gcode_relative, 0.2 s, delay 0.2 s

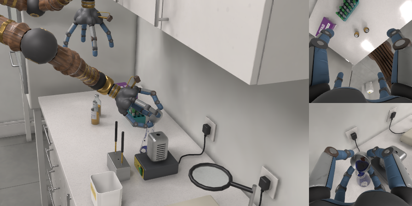R 867 -425 188, 76 -46 -46, -62 -32 -71, 61, tips 0 -40 179, 41 0 179, 0 41 179, -40 0 178. L 692 -22 380, 0 0 -100, 0 -100 0, 195, tips 0 110 179, 110 0 179, 0 -110 179, -110 0 179. Camera 278 -1676 904, 38 82 -43, 92 -40 6

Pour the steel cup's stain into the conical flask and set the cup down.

T1 G91 G1 X-1.4 Y1.8 Z-1.0 A-3.9 B-3.4 C0.2 S46.1
